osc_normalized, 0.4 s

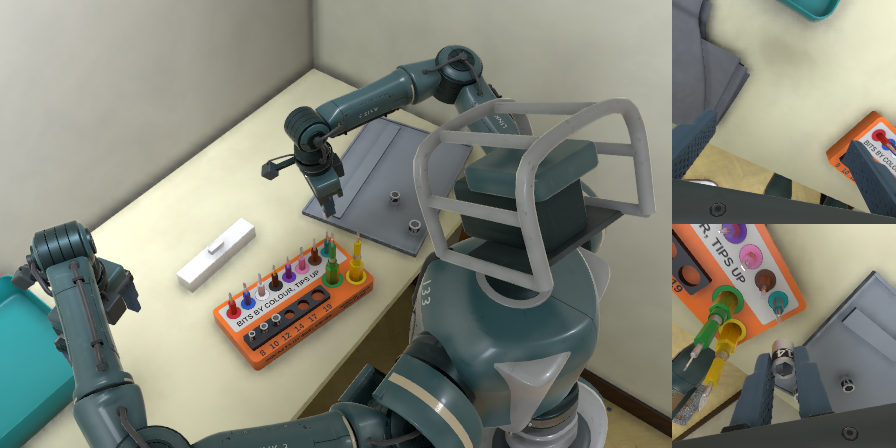R 431 -112 180, -8 -15 -98, 87 -50 0, 18. L 490 351 251, 0 0 -100, 26 -97 0, 110. Base. Camera -66 532 1060, 39 -53 -76, -80 -60 1

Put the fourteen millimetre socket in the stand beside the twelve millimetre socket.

[-0.105, 0.589, -0.024, -0.006, -0.001, 0.022, 1.00, 0.000, 0.000, 0.000, 0.000, 0.000, 0.000, -1.00, 0.000, 0.000, 0.000]
